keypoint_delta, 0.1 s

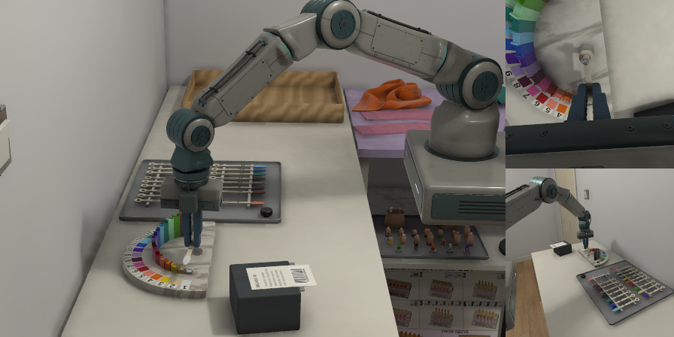R -113 735 1456, 0 100 0, 99 0 -11, 7. Base. Camera 806, 0 37 93, 100 0 0

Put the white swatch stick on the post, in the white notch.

R500518500507500499493500501 B500500500
